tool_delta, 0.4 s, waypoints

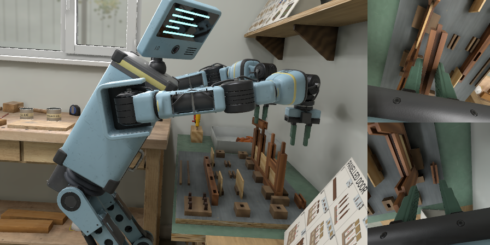R 430 267 1181, 0 100 0, 100 0 0, 35. L 339 239 1417, -1 100 0, -99 0 -17, 21. Base. Camera 504, 1 18 98, 100 -6 0

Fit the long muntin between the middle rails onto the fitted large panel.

R500500500500500500500 L538477495500500517479 B500500500
